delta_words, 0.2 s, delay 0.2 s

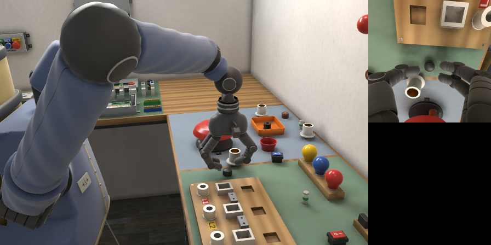R 106 537 897, 0 100 0, -99 0 -12, 40, tips 0 -32 159, 15 30 160, -15 31 160. Base. Camera 571, -2 40 92, 100 4 0

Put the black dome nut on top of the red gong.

R left 1 down 4 away 2 tipaway 0 close 1t500500500i500500500m500500500 B500500500
